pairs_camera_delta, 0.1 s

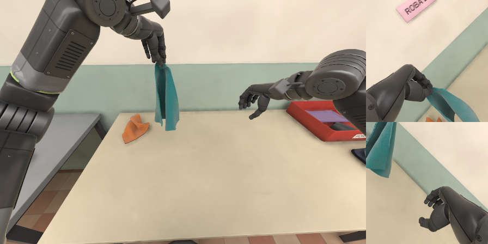R 234 -41 444, -7 64 77, -30 -75 59, 38, tips 15 20 125, 21 73 125, 4 73 125, -13 74 122, -28 76 109. L -73 -204 404, 12 47 87, -28 86 -42, 0, tips 16 -39 125, 21 -52 126, 4 -52 126, -13 -47 122, -28 -49 110. Base. Head 0 34. Camera 549, 0 -78 -63

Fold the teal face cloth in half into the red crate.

R: position x=+0 y=+0 z=+0 grip=+1 thumb thumb_x=+0 thumb_y=+0 thumb_z=+0 index index_x=+0 index_y=+0 index_z=+0 ring ring_x=+0 ring_y=+0 ring_z=+0 little little_x=+0 little_y=+0 little_z=+0 | L: position x=+0 y=+0 z=+0 thumb thumb_x=+4 thumb_y=-36 thumb_z=-18 index index_x=-2 index_y=+20 index_z=-10 middle middle_x=+1 middle_y=+11 middle_z=-5 ring ring_x=+0 ring_y=+0 ring_z=+0 little little_x=+0 little_y=+0 little_z=+0 | base forward=+0 left=+0 turn_left=+0.0 | head pan=-0.1 tilt=+0.0
